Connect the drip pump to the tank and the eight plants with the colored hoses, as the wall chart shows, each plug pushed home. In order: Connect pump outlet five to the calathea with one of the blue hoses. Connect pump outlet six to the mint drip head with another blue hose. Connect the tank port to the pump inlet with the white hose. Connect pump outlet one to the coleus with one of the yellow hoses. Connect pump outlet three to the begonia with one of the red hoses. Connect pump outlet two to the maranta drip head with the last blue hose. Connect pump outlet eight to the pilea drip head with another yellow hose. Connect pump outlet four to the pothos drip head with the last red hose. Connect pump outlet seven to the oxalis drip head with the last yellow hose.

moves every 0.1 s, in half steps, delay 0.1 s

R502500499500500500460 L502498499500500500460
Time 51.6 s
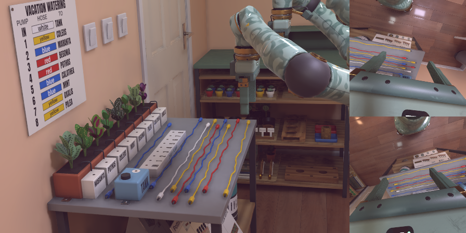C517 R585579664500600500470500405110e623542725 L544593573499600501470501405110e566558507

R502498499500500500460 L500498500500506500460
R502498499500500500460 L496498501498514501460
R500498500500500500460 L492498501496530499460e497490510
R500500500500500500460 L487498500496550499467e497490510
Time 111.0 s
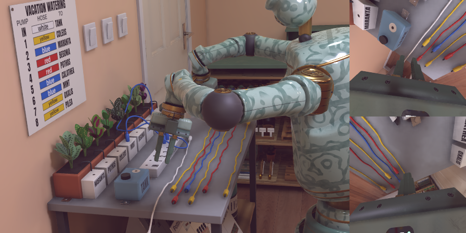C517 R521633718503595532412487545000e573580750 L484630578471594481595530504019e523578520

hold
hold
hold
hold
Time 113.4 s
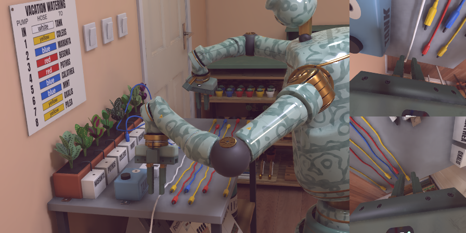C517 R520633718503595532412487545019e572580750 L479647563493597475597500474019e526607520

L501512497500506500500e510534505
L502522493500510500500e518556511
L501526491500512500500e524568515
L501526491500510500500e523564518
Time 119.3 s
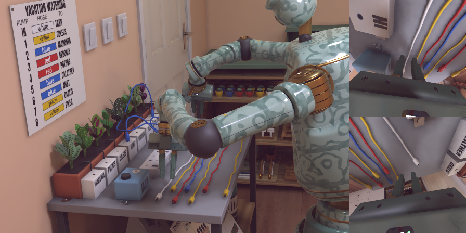C517 R515639721499587550403487521019e566584745 L486650593489594467597502474019e512602542

R475534508525468494500 L486494444475498512500
R477530507522474495500 L488494449478498511500e500472487
R485522505516480497500 L492496463484500509500e499476492
R490514503510488497500 L495496477489500506500e498482494
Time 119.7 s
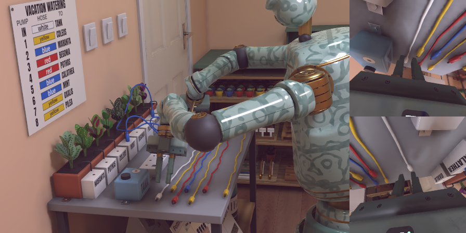C517 R509646723492577563400491497019e562591741 L483648581482586452596506474019e512596539

R496506501504494499500 L498498488e499490498
hold
hold
hold
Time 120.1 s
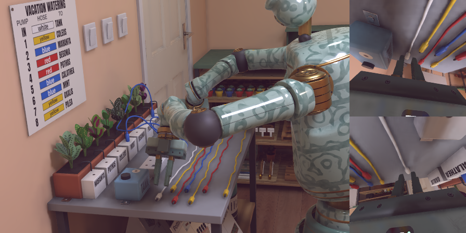C517 R508648723489574566401493491019e562594740 L482648578480583448596507474019e512594538

hold
hold
hold
Le495476504
Le494458506
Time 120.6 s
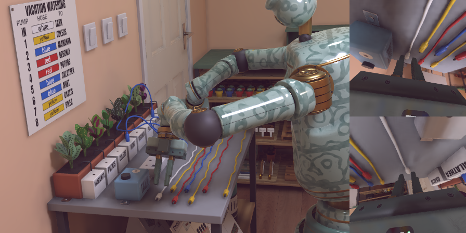C517 R508648723489574566401493491019e562594741 L482648578480583448596507474019e512592538

Le494452508
Le495458510
hold
hold
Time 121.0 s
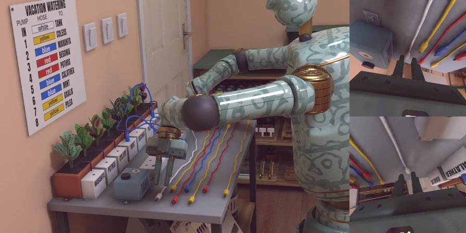C517 R508648723489574566401493491019e562594740 L482648578480583447596507474019e511585540

hold
hold
R499502504500496500500 L501504496
R499508511500494500500 L497510490
R499514515500494500500 L496514487
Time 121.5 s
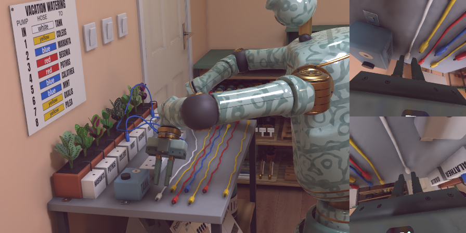C517 R508648724488574566401493490019e562594741 L482648578480583448596507474019e511585540

R495514510501492502500e524568503 L495516485500502500500
R494512513e537622492 L495516485
R499514515e543636476 L496518489
R502514518e535606472 L497514490
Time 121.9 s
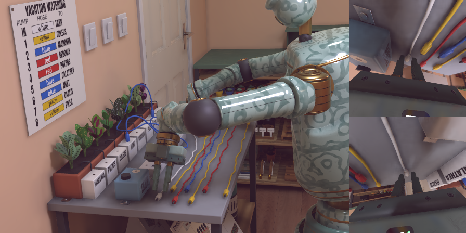C517 R507651726485575565401493486019e567608741 L481652575480583448596506473019e512588537

R504510513503502501500e521558481 L500510494
R504506505e508522493 L501506496
R503500501e501504497
hold
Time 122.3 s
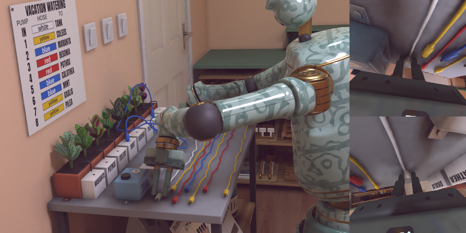C517 R507654729486574565401493486019e572622738 L480654574480583448596507473019e513590536

hold
R500500500500500500481 L500502500500500500480
hold
hold
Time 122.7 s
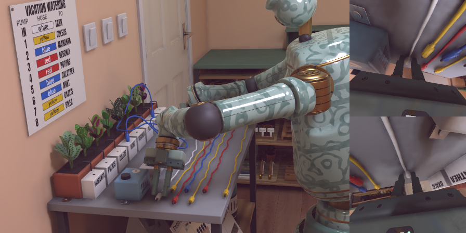C517 R508654729486574565401493486017e572622737 L480654574480583448596506473018e513590536

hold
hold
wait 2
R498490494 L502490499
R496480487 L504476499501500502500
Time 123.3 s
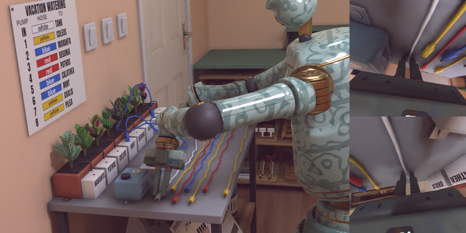C517 R507653728486574565401493486012e572622738 L480654574480583448596506473012e512589536

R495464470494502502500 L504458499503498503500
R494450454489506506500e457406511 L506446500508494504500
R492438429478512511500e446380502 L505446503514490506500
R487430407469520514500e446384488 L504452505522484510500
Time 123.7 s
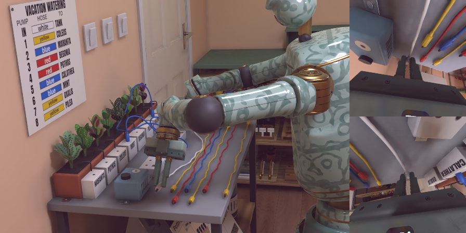C517 R505644719485578561401487491013e563604739 L481644574479585452597511477012e514583533

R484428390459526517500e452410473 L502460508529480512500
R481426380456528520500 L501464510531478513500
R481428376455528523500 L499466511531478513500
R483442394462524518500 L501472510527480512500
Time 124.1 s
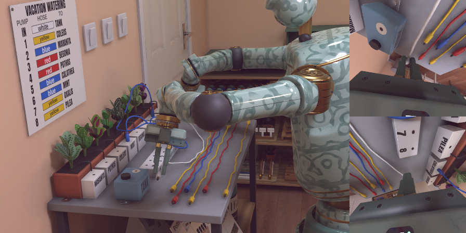C517 R502631699483589543404476512000e556590735 L481637576477591466597522493012e517581528

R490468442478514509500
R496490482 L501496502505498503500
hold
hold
